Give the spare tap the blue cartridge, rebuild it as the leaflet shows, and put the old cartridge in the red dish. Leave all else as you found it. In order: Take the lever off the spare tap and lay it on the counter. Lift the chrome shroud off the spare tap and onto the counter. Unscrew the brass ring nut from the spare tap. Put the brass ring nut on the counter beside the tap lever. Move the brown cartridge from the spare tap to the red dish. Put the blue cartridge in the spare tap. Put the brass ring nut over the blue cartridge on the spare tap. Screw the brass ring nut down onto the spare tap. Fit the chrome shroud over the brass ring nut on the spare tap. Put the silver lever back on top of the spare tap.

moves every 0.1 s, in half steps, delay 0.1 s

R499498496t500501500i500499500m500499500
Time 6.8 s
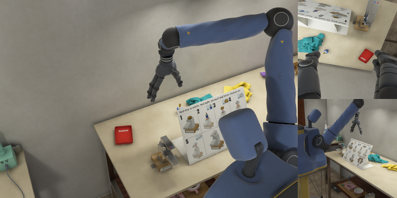C540 R520744560500600500416500445152t500408677i515590678m485590678e629645539

R505494481t500509500i500491500m500491500
R512490458500502500500t500512500i500488500m500488500
R518486439500504500500t500511499i500489499m500489499
R519488431498506502500t500508499i500490499m500490499e532498496
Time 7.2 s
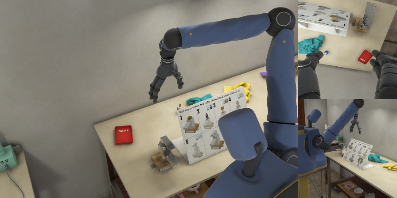C540 R522743553499600500416500446136t500420677i515578678m485578678e633645538

R517490429498506502500t500507500i500489500m500489500
R512492428498506500500t500506500i500488500m500488500
R506498428498506500500t500506500i500488500m500488500
R500502427498506500500t500507500i500488500m500488500
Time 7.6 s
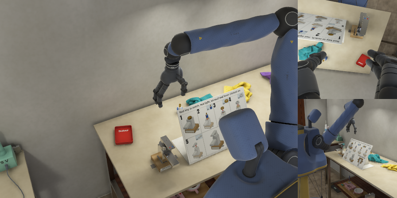C540 R525742539498600500413498450114t500428677i515565678m485565678e637644537

R494508428t500508500i500488500m500488500e503504504
R490514429498504500500t500508500i500488500m500488500e495504505
R487524433498506502500t500509500i500488500m500488500e488510514
R482532440t500509500i500488500m500488500e481514521
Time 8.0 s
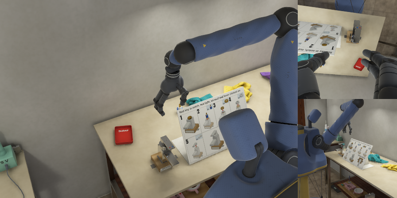C540 R523745525497600500412498453090t500437677i515550678m485550678e635645538

R479542448496504501500t500510500i500488500m500488500e473518522
R478550455496504501500t500510500i500488500m500488500e467520525
R479556465t500510500i500495500m500495500e468524529
R484560472t500512500i500495500m500495500e470526530
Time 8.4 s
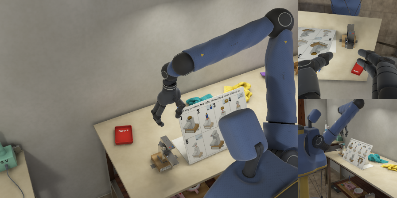C540 R519755516497600499410497456066t500450677i515537678m485537678e628647542

R489562481t500512500i500496500m500496500e474530530
R492560489500502502500t500512500e478530529
R495542493t500505499i500495499m500495499e487522524
R499518494t500516496i500486497m500486497
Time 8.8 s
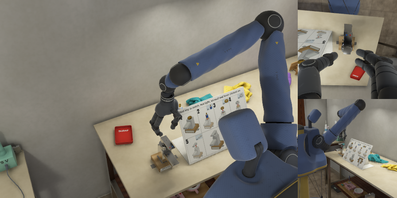C540 R517768514497600499410496457048t500463677i515533678m485533678e622652546

Rt500505499i500497499m500497499
Rt500513497i500493498m500493498
Rt500494502i500507502m500507502
Rt500494502
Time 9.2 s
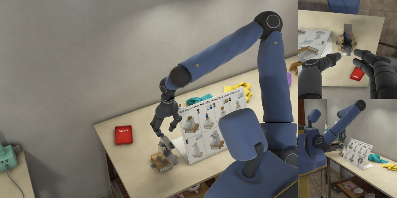C540 R517768513496600499410496456031t500473674i515527676m485527676e622652547

Ri500507502m500507502
R497496496
hold
hold
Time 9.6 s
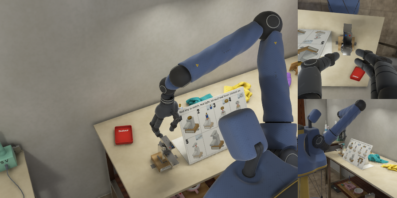C540 R517768513496600498410496456045t500465677i515533678m485533678e622652547

R499502496
R500522498
R500544500500502500500
R500558500e481528525
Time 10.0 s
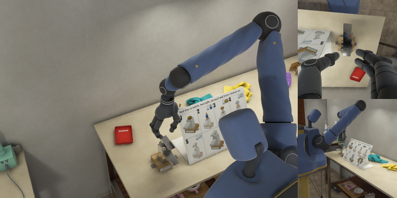C540 R517773514496600498410496457045t500465677i515533678m485533678e620655549

R500558498e481526523
R501544496
R501528496
R499512496
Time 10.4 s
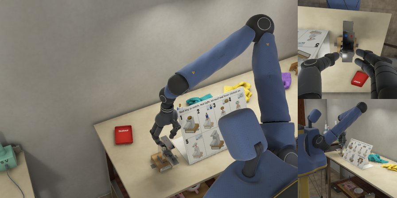C540 R517782514497600498410496457045t500465677i515533678m485533678e617659552

hold
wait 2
Rt500508500i500491500m500491500
Rt500512500i500488500m500488500
Rt500512500i500487500m500487500
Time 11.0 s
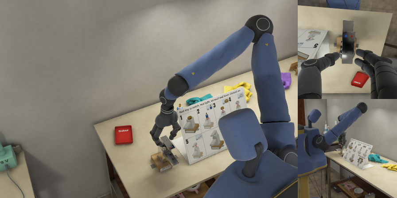C540 R517783514496600498410496457038t500469677i515530678m485530678e617659553

Rt500504499i500497499m500497499
Rt500516493i500487495m500487495
Rt500530485i500477490m500477490
Rt500536481i500471487m500471487
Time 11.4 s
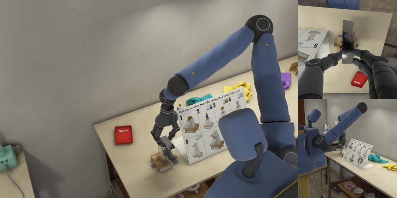C540 R517783514496600498410496457027t500475676i515524678m485524678e616659553

hold
R499492496t500535482i500471488m500470488
R499484496
R500476498
R500472498
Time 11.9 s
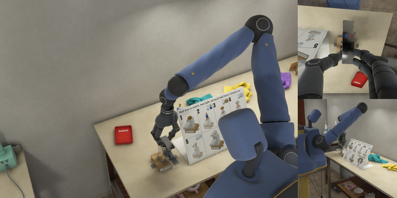C540 R517782514496600498410496457025t500476675i515523678m485524678e618658552

R498468498
R496452499e516480482
R481450509502500500500
R457466524506500501500
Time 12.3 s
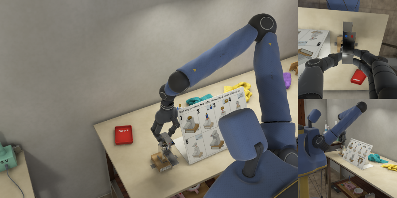C540 R517774514496600498410496457025t500476675i515523678m485524678e620654549

R429498544508500503500e449500493
R409528555513500506500e425510500
R403552558517500508500e414520506
R411570555519500509500e411530510
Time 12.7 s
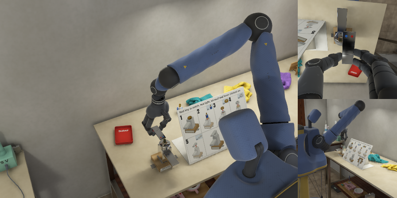C540 R501776524494600505410496457025t500476675i515523678m485524678e605656548

R424586547519500509500e415540514
R436602537520500511500e418548517
R453614527520500511500e420556521
R470622516517500510500e427560524
